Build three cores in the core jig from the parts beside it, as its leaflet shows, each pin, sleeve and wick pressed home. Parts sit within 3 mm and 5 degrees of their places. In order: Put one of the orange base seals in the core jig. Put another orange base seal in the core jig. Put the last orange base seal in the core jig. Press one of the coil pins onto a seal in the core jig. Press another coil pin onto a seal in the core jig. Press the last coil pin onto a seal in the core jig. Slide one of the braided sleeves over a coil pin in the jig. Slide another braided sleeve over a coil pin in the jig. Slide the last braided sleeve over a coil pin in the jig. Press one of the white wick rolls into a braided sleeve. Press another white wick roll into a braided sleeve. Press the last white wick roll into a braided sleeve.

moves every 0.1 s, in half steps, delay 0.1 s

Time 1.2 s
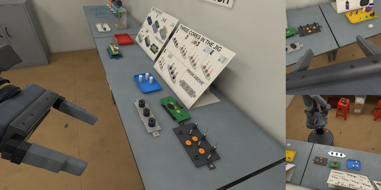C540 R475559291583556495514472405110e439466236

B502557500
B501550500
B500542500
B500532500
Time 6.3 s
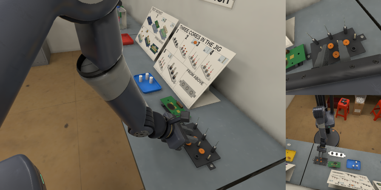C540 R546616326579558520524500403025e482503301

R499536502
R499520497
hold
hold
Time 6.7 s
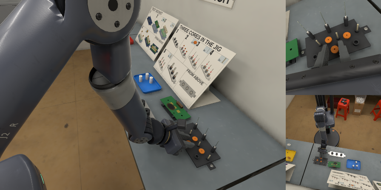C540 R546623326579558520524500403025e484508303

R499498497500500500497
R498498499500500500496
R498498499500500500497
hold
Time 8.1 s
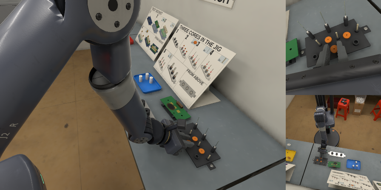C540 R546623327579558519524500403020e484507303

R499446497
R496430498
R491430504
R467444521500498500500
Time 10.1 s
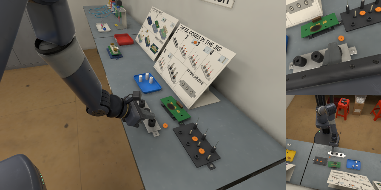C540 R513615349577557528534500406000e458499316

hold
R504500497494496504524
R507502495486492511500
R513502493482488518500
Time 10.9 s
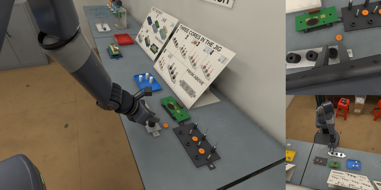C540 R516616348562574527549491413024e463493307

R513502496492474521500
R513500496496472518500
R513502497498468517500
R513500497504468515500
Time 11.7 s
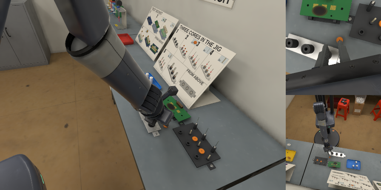C540 R522616348526584547583505444024e476493295

R512496499517470502500
R512496499521472499500
R511496501521472497500
R511494501522474496500
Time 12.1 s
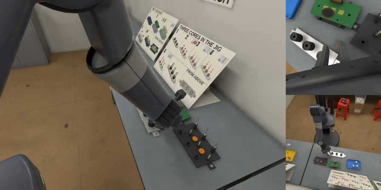C540 R524615348513576563593512465024e483497290

R512494499523476494500
R512494499523478489500
R509496500521482490500
R504508500517488493500
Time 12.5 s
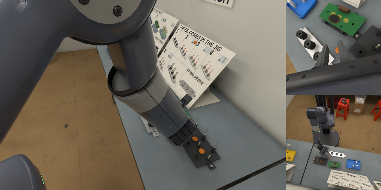C540 R527614349505564577598511485024e490503287

R503518499509494496500
R499514497
R499504497
hold
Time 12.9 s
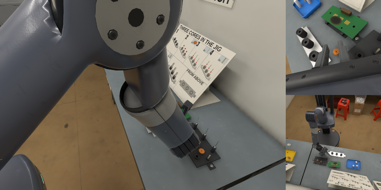C540 R528617349503559581599509489024e493506287

hold
R496504504503504495500
R494512508504510488500
R493524505504510488500
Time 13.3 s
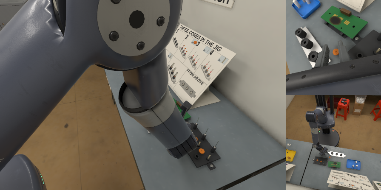C540 R527618350509558581599505486024e493507288

R496532503502506492500
R497532501
R497524501
R498512499
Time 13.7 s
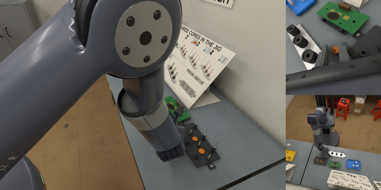C540 R527625350513557581599502483024e495512291

hold
hold
R499498497500500500497
R499498497501500498508
R498498499501500498497
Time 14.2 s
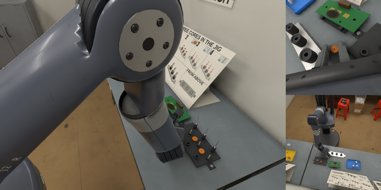C540 R527625350513557581599501483022e495513291

hold
hold
hold
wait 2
R499472497
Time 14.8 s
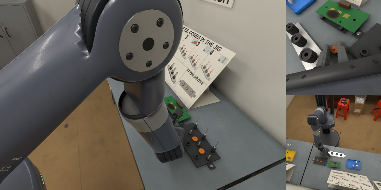C540 R527625350513556581599501483019e495513291

R501442498
R501420498
R498410499499502502500
R496426498496504503500
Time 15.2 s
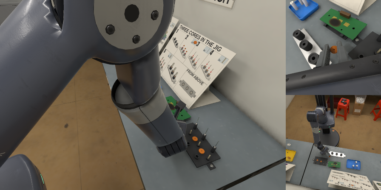C540 R527613350514557581599501483019e488500287

R496448500494506504500
R494476499489510508500
R492494498485516513500
R488502496480522513500
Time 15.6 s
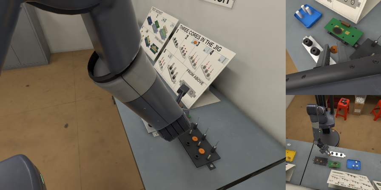C540 R526604350516563576597505476019e480493286

R487502496479524510500
R485502495480528508500
R487502496479532507500
R486500497482532504500
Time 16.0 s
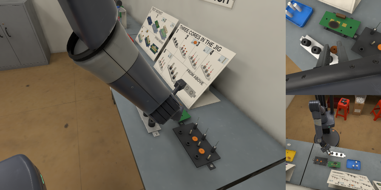C540 R523605349524575562590507457019e472488289

R486500497485532499500
R487500496488534496500
R487500496492536494500
R484498496494536490500
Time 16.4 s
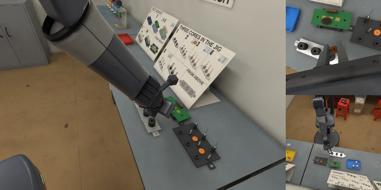C540 R520605349538581545576501435019e465486294

R486496497497534487500
R486496497504532484500
R487496498509532482500
R487496500512530481500
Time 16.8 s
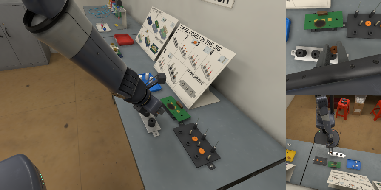C540 R517605348556576532557493418019e459486300

R487494500514528480500
R487494500518524482500
R487498500518520482500
R491510500513512487500
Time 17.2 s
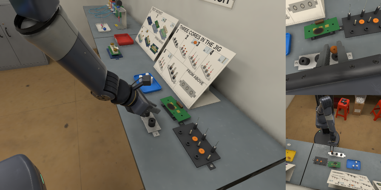C540 R515604349572564528538497408019e455489307

R494526499509506491500
R496534498
R499538497
R501538498
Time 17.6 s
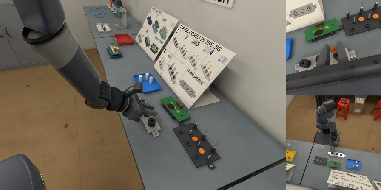C540 R514609349577558528534499406019e457496313

R501536498
R499522497502500501500
hold
hold
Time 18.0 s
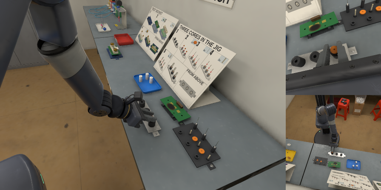C540 R514616349576558528534500406019e459500316

hold
hold
R501506498
R503514499
hold
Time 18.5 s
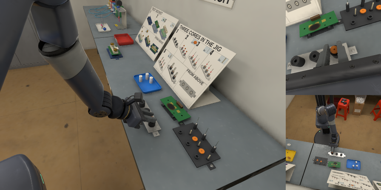C540 R514617349576558528534500406019e460501317

R501502498500500500506
R499500497
hold
hold
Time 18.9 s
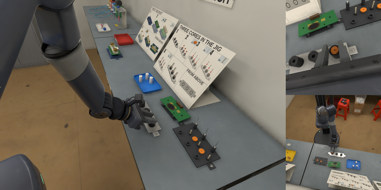C540 R514618349576558528534500406025e460502317

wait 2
R492472494
R487446494
R492444494
R501456494499504502500
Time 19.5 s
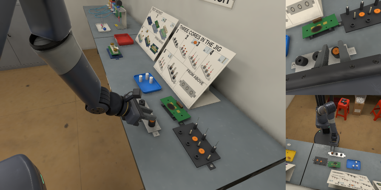C540 R512610348576558528534500406025e456494312

R521466488500514504500
R538476481502524510500
R551488474501530512500
R554496473501534512500
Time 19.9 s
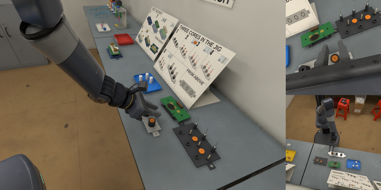C540 R520604345576563516519502402025e457490307

R555502471502536514500
R555502471502536514500
R555502471502536514500
R552502472500536513500
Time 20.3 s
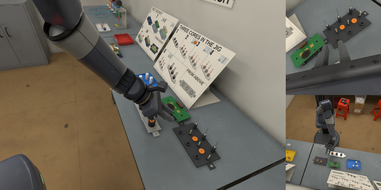C540 R532605340571571497492504400025e463492306

R550502471500534513500
R549502473502534514500
R549502473503536513500
R551500474503536513500
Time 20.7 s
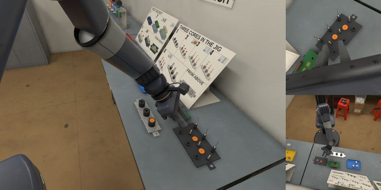C540 R544606334560577480465502406025e470497305

R547504477501532512500
R540508478501528512500
R529516483501520507500
R516524490500512504500
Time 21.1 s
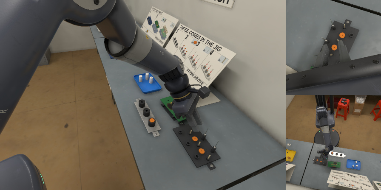C540 R553608330548582469446499416025e478504305

R504532496
R501536498
R499524497
hold
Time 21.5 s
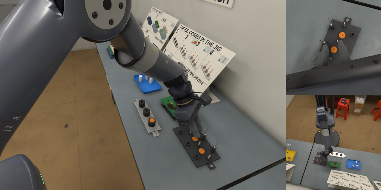C540 R554615330546582467444498417025e481509307

hold
hold
hold
R503520504
R507540508
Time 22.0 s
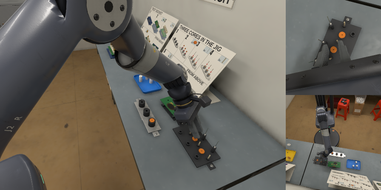C540 R554616330546582468444499417025e481510308

R506544505
R502534501
R498520499
hold
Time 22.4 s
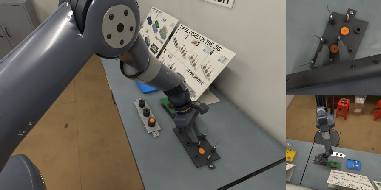C540 R555624331546582467444499417025e484516310

R499498497
R499498497500500500497
R499498497500500500508
R499498497500500500497
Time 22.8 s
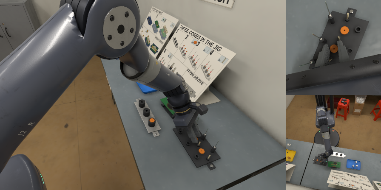C540 R555624331546582467444499417023e484516310

hold
R500498500501500498497
hold
hold
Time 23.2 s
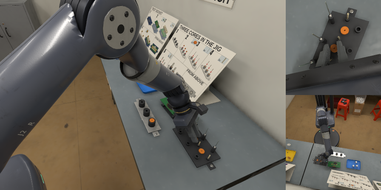C540 R555624331547582468444499417019e484516310

R499498497
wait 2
R499472497
R498446499
R496430500
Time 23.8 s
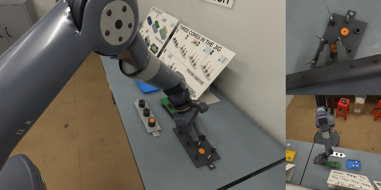C540 R555618331547582468445499417019e482512309

R491430504499496502500
R474444516499486502500
R455462531502474501500
R443482538500468500500
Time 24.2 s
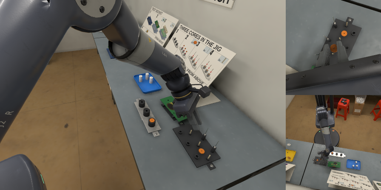C540 R549607335550582473454499411019e475502306

R439494541500466500500
R438498543500464500500
R437496542502464501500
R437498542502466501500
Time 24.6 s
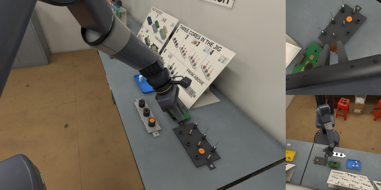C540 R536606344555582487479499402019e467496307

R436500544500466500500
R436500544500466500500
R437498542502464501500
R437498540502464501500
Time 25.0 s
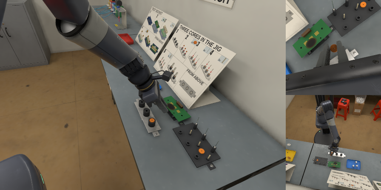C540 R521606355557582503506499400019e459492309

R441502538500468500500
R446510536500472500500
R457518528501478503500
R475526514501486503500
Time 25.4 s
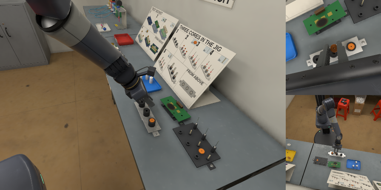C540 R510608362554583515527499404019e454492310

R491532504
R499536497
R501532498
R501520498
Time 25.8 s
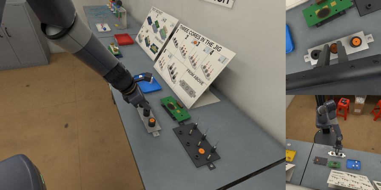C540 R509616363553583516529500404019e456496314

hold
hold
hold
hold
R499504497501500498500
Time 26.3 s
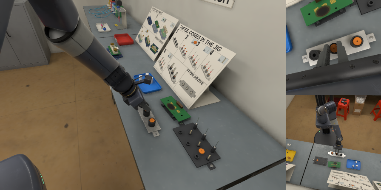C540 R509617363553583516529500404019e456496315

R501510498
hold
R501500498500500500506
hold
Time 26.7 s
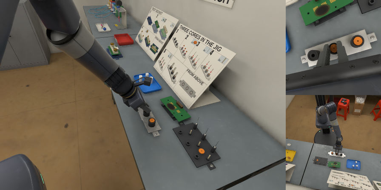C540 R509618363554583516529500404021e456498316

hold
hold
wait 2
R495472497
R491448496
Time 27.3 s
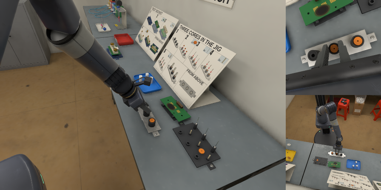C540 R508616363554583516529500404025e455496315

R492446494
R498462495500498500500
R507470490500494500500
R517478484501490498500
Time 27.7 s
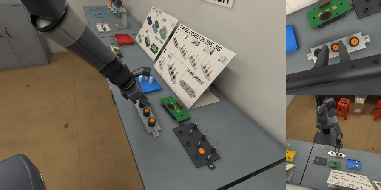C540 R508607362554582517531500405025e453490309

R530490477501484498500
R541496467503476499500
R553498457505470498500
R559498449505466498500
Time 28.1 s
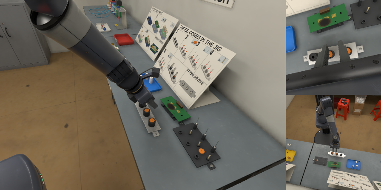C540 R517606356551581528547501412025e459488302

R552498454505470498500
R544498462503476499500
R539498466503478499500
R548496462504474500500
